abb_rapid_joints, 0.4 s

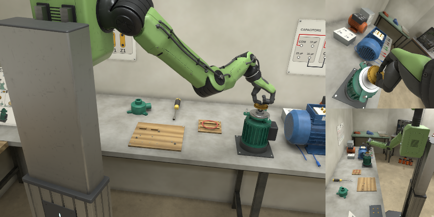R joints 26 37 65 -79 65, 518 -565 214, -1 0 -100, 20 -98 0, 0, tips 16 34 107, 19 54 109, 7 45 74, -10 41 66. Torso joints 923. Base. Camera -685 -543 767, 83 31 -46, 35 -94 2
MoveAbsJ [25.8,37.5,65.0,-79.1,65.1], vmax, fine, tool0;
g_MoveTo 0.2;
Set_thumb [16.4,34.1,107.3];
Set_index [18.7,53.8,108.6];
Set_middle [6.9,44.8,74.0];
Set_ring [-10.0,41.5,65.9];
Set_torso [923.2];
Set_base [0.0,0.0,0.0];

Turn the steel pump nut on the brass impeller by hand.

MoveAbsJ [25.6,37.4,65.3,-79.1,65.2], vmax, fine, tool0;
g_MoveTo 3.8;
Set_thumb [11.5,33.3,106.0];
Set_index [23.2,57.7,108.6];
Set_ring [-10.0,41.5,65.1];
